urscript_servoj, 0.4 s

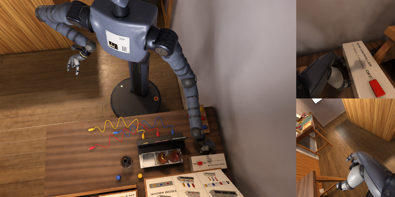R joints -15 67 -73 138 -37 -102 -145, 219 -333 164, 82 3 -56, -20 -92 -35, 53, tips 15 0 124, 15 93 125, 6 43 74, -10 40 66, -22 39 59. L joints -5 31 19 69 -5 -54 122, 393 674 29, 56 14 -82, 48 -86 18, 30, tips 10 -16 124, 14 -78 125, 6 -44 70, -10 -41 63, -21 -40 57. Torso joints 924. Base. Camera 639 341 1350, -33 -11 -94, -36 93 2
servoj([-0.2664, 1.1692, -1.2656, 2.4166, -0.6406, -1.7814, -2.5294]) # right
rq_move(114) # right
set_thumb([0.015, 0.000, 0.124]) # right
set_index([0.015, 0.093, 0.125]) # right
set_middle([0.006, 0.043, 0.074]) # right
set_ring([-0.010, 0.040, 0.066]) # right
set_little([-0.022, 0.039, 0.059]) # right
servoj([-0.0844, 0.5482, 0.3304, 1.1986, -0.0894, -0.9427, 2.1368]) # left
rq_move(176) # left
set_thumb([0.010, -0.016, 0.124]) # left
set_index([0.014, -0.078, 0.125]) # left
set_middle([0.006, -0.044, 0.070]) # left
set_ring([-0.010, -0.041, 0.063]) # left
set_little([-0.021, -0.040, 0.057]) # left
set_torso([0.924])
set_base([0.000, 0.000, 0.0000])

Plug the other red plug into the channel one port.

servoj([-0.2691, 1.1699, -1.2679, 2.4188, -0.6447, -1.7842, -2.5280]) # right
rq_move(115) # right
set_little([-0.021, 0.039, 0.059]) # right
servoj([-0.2474, 0.5708, 0.4227, 1.5119, -0.0089, -1.1278, 2.1102]) # left
rq_move(255) # left
set_thumb([0.017, -0.051, 0.116]) # left
set_index([0.019, -0.045, 0.116]) # left
set_middle([0.007, -0.044, 0.066]) # left
set_ring([-0.010, -0.041, 0.059]) # left
set_little([-0.020, -0.041, 0.054]) # left
set_base([0.000, 0.000, -0.0001])
